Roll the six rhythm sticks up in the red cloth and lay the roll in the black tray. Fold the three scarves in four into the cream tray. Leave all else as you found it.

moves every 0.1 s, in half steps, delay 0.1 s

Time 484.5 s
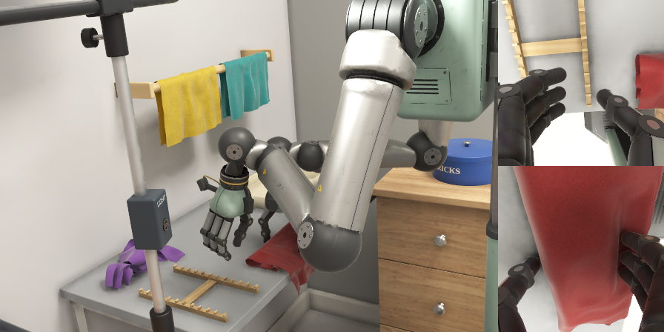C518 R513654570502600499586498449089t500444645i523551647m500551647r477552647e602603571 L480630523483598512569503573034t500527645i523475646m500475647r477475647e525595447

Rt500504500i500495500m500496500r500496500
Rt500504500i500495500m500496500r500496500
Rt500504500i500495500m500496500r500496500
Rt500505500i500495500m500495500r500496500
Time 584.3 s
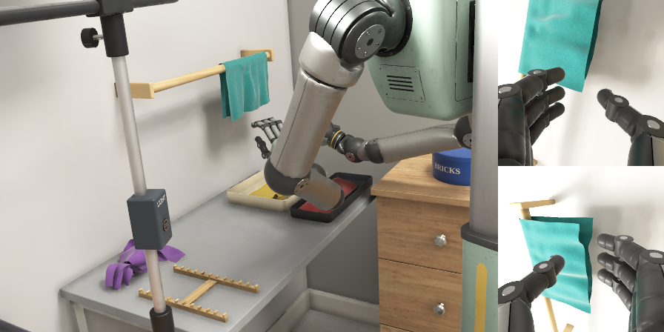C518 R531601681425462555470593522036t500472645i523526647m500526647r477526647e640599592 L503600640448463577479593531036t500528645i523474647m500474647r477474647e514593527

R490492503502500501500 L494496505502502501500
R480488508502500504500 L484492513503502502500e504500508
R467482516504500505500 L469490523505504503500e509500511
R459478520504500505500 L462490530507504505500e511496515
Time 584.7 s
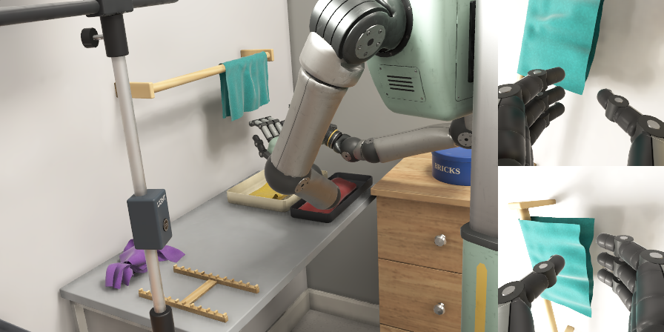C518 R528599683426460555468592523036t500472645i523526647m500526647r477526647e637598593 L501599642449461577478592532036t500528645i523474647m500474647r477474647e515593528

R457476523505500506500e441476535 L457488533507504505500e514494522
R459478523505500506500 L461488531507506505500e514494525
R465476519505500506500 L467486526508504506500e519492528
R472480512504500508500 L474486516509502504500e521490532
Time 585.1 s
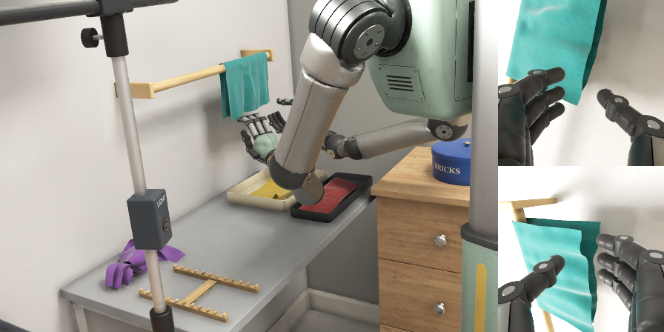C518 R519595688428455553464589527036t500472645i523526647m500526647r477526647e625594600 L492597650453455576476589538036t500528645i523474647m500474647r477474647e517592532

R479482509506500509500 L479484512509502504500
R481482509507500507500 L483482510508500506500
R487480508507500507500 L487480508508498506500
R490476503505500506500 L492478504507498505500
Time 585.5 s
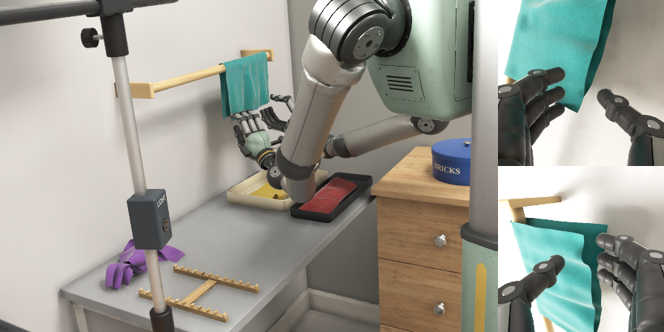C518 R514590691432447550457585531036t500472645i523526647m500526647r477526647e613588603 L487593654456447572472585545036t500528645i523474647m500474647r477474647e523589541

R497478500504500505500 L497478500505498503500
R500478497504500505500 L500476497506498502500e511498508
R500480497504500505500 L500478497506498502500
R500484500 L500484497
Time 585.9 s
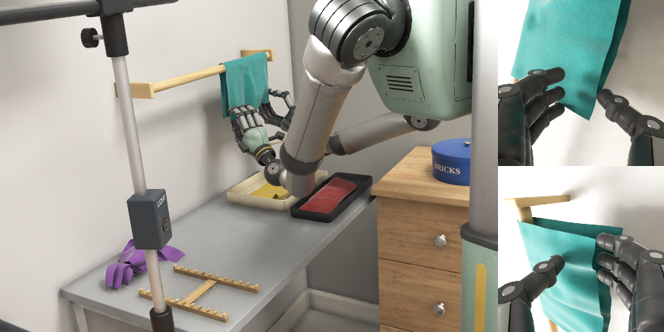C518 R513587692433444549455583533036t500472645i523526647m500526647r477526647e611587604 L487589654456444570470583548036t500528645i523474647m500474647r477474647e524588542

R500490500 L500490497502500501500
hold
hold
hold
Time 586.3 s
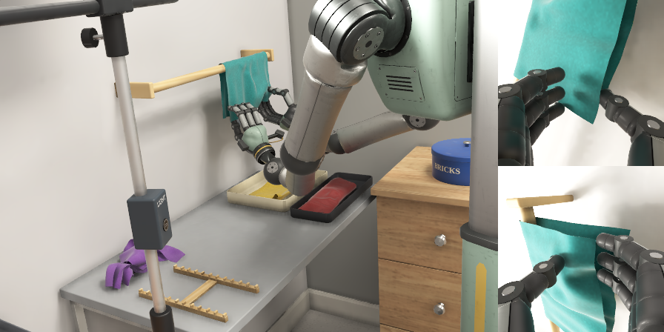C518 R512585692434443549454582534036t500472645i523526647m500526647r477526647e610586604 L486588654456443569470582548036t500528645i523474647m500474647r477474647e524588542

hold
hold
R505496496 L501494496
hold
